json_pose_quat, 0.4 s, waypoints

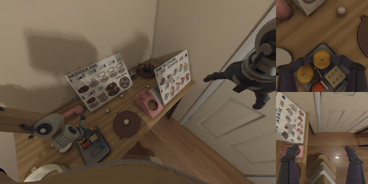R 322 -269 1221, 37 -37 -85, -71 -71 0, 126, tips 0 -74 146, 0 74 147. L 273 321 832, 39 5 -92, 13 -99 0, 40, tips 0 28 130, 0 -28 131. Base. Camera 92 8 1461, 64 6 -77, 9 -100 0
{"right": {"position": [0.322, -0.269, 1.221], "rotation": [0.105, 0.888, -0.368, 0.254], "gripper": 0.126, "thumb": [0.000, -0.074, 0.146], "index": [0.000, 0.074, 0.147]}, "left": {"position": [0.273, 0.321, 0.832], "rotation": [0.014, -0.978, -0.065, -0.200], "gripper": 0.040, "thumb": [0.000, 0.028, 0.130], "index": [0.000, -0.028, 0.131]}, "base": [0.000, 0.000, 0.000]}

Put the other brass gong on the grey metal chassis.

{"right": {"position": [0.322, -0.270, 1.220], "rotation": [0.104, 0.888, -0.368, 0.254]}, "left": {"position": [0.273, 0.321, 0.820], "rotation": [0.013, -0.978, -0.064, -0.200], "gripper": 0.025, "thumb": [0.000, 0.020, 0.127], "index": [0.000, -0.016, 0.127]}}
